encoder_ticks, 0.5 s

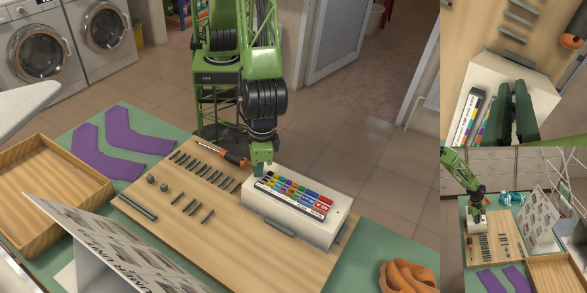R joints -9 39 104 0 37 -85, 831 121 92, 0 0 -100, -100 -7 0, 8. Torso joints 581. Base. Camera 1437 63 720, -75 -5 -66, -4 100 -3
1946,2487,3234,2046,2473,1084,8,581,0,0,2048

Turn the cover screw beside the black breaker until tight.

1945,2485,3240,2048,2470,1616,0,581,0,0,2048
